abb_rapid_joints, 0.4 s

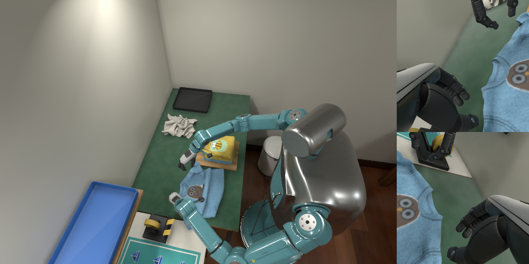R joints 62 22 -53 82 47 -66 9, 606 -84 88, 1 1 -100, 82 58 1, 28, tips 15 25 124, 21 68 125, 4 68 126. L joints 61 29 -51 83 53 -64 4, 608 139 88, 0 -1 -100, -81 58 -1, 28, tips 15 -25 125, 21 -68 125, 4 -68 125. Torso joints 277. Base. Camera 379 505 1195, 15 -60 -78, -98 -18 -5
T_ROB_R: MoveAbsJ [61.6,22.3,-52.5,82.2,47.1,-65.7,9.4], vmax, fine, tool0;
T_ROB_R: g_MoveTo 28.0;
T_ROB_R: Set_thumb [14.7,25.1,124.3];
T_ROB_R: Set_index [20.9,68.2,125.4];
T_ROB_R: Set_middle [3.9,68.1,125.6];
T_ROB_L: MoveAbsJ [61.0,29.4,-51.0,83.3,53.4,-64.2,3.7], vmax, fine, tool0;
T_ROB_L: g_MoveTo 28.1;
T_ROB_L: Set_thumb [15.0,-25.3,124.5];
T_ROB_L: Set_index [20.9,-68.4,125.0];
T_ROB_L: Set_middle [4.1,-68.3,125.4];
Set_torso [276.9];
Set_base [0.0,0.0,0.0];

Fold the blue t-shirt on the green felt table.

T_ROB_R: MoveAbsJ [59.5,20.7,-55.0,82.6,36.6,-67.1,24.4], vmax, fine, tool0;
T_ROB_R: g_MoveTo 28.2;
T_ROB_R: Set_thumb [14.5,24.8,124.3];
T_ROB_R: Set_index [20.9,68.3,125.4];
T_ROB_R: Set_middle [4.0,68.1,125.7];
T_ROB_L: MoveAbsJ [57.5,28.1,-51.9,85.6,41.3,-65.4,19.2], vmax, fine, tool0;
T_ROB_L: g_MoveTo 28.3;
T_ROB_L: Set_thumb [15.1,-25.0,124.6];
T_ROB_L: Set_index [20.9,-68.5,125.0];
T_ROB_L: Set_middle [4.2,-68.4,125.3];
